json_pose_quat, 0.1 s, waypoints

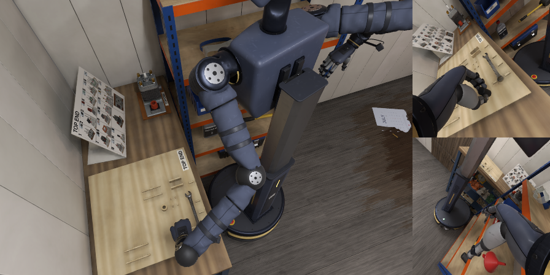R 16 -466 242, 0 0 -100, 13 99 0, 96, tips 15 -12 123, 21 106 124, 4 106 125, -13 107 122, -28 104 102. L -153 502 80, -1 0 -100, -95 30 1, 12, tips 15 -31 124, 24 -59 125, 5 -57 125, -9 -41 58, -21 -39 52. Base. Camera -417 558 1135, 47 -30 -83, -58 -81 -4
{"right": {"position": [0.016, -0.466, 0.242], "rotation": [0.001, -0.066, -0.998, -0.001], "gripper": 0.096, "thumb": [0.015, -0.012, 0.123], "index": [0.021, 0.106, 0.124], "middle": [0.004, 0.106, 0.125], "ring": [-0.013, 0.107, 0.122], "little": [-0.028, 0.104, 0.102]}, "left": {"position": [-0.153, 0.502, 0.080], "rotation": [0.003, 0.590, -0.808, -0.001], "gripper": 0.012, "thumb": [0.015, -0.031, 0.124], "index": [0.024, -0.059, 0.125], "middle": [0.005, -0.057, 0.125], "ring": [-0.009, -0.041, 0.058], "little": [-0.021, -0.039, 0.052]}, "base": [0.000, 0.000, 0.000]}

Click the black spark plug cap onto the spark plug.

{"right": {"position": [0.016, -0.467, 0.243], "rotation": [0.001, -0.064, -0.998, -0.002]}, "left": {"position": [-0.133, 0.496, 0.098], "rotation": [0.002, 0.567, -0.824, 0.003], "gripper": 0.001, "thumb": [0.017, -0.051, 0.117], "index": [0.022, -0.049, 0.121], "middle": [0.005, -0.047, 0.121], "ring": [-0.010, -0.042, 0.056], "little": [-0.021, -0.040, 0.052]}, "base": [0.000, 0.000, 0.001]}
